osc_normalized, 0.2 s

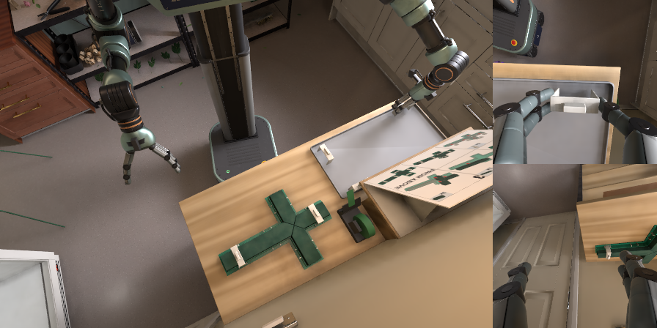R 408 -272 246, 60 1 -80, -12 99 -8, 126, tips 0 -75 146, 12 74 147, -12 74 147. L 242 663 55, -10 -3 -99, -25 97 0, 61, tips 0 39 145, 12 -39 146, -12 -39 147. Base. Camera 713 12 943, -37 0 -93, 17 98 -7

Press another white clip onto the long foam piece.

[0.000, 0.000, 0.000, 0.000, 0.000, 0.000, -1.00, 0.000, 0.000, 0.000, 0.000, 0.000, 0.000, 0.000, 0.000, 0.000, 0.051, -0.051, 0.146, 0.000, 0.003, 0.056, 0.27, 0.000, -0.008, -0.007, 0.000, 0.013, -0.007, 0.000, 0.013, -0.007, 0.000, 0.000, 0.000]
